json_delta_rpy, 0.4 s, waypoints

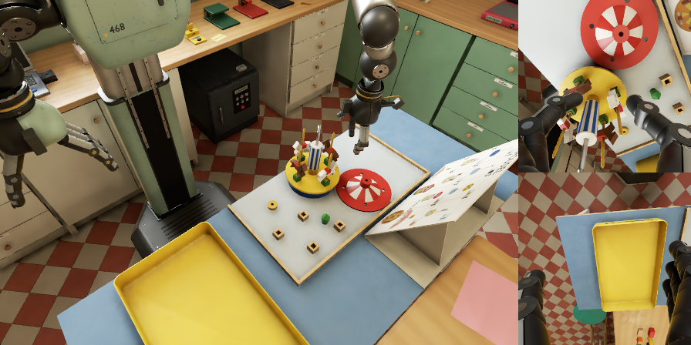R 425 -298 396, 0 0 -100, 0 100 0, 126, tips 0 -75 145, 23 74 147, 0 74 147, -23 74 147. L 566 341 198, -1 0 -100, 80 -60 -1, 46, tips 0 33 145, 23 -102 129, 0 -31 146, -23 -99 132. Base. Camera 913 -256 811, -52 40 -76, 62 78 -2

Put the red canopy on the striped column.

{"right": {"position": {"x": -0.5, "y": -0.1, "z": 0.5}, "rotation": {"roll": 0.1, "pitch": 0.0, "yaw": 0.0}, "thumb": {"thumb_x": 0.0, "thumb_y": 0.1, "thumb_z": 0.0}, "index": {"index_x": 0.0, "index_y": -0.1, "index_z": 0.0}, "middle": {"middle_x": 0.0, "middle_y": -0.1, "middle_z": 0.0}, "ring": {"ring_x": 0.0, "ring_y": -0.1, "ring_z": 0.0}}, "left": {"position": {"x": 57.0, "y": 31.8, "z": -111.8}, "rotation": {"roll": -0.1, "pitch": -0.4, "yaw": -8.8}, "thumb": {"thumb_x": 0.0, "thumb_y": -0.7, "thumb_z": -0.1}, "index": {"index_x": 0.0, "index_y": 0.1, "index_z": 0.0}, "middle": {"middle_x": 0.0, "middle_y": -0.4, "middle_z": -0.1}, "ring": {"ring_x": 0.0, "ring_y": -3.6, "ring_z": -3.1}}, "base": {"forward": 0.1, "left": 0.2, "turn_left": 0.0}}
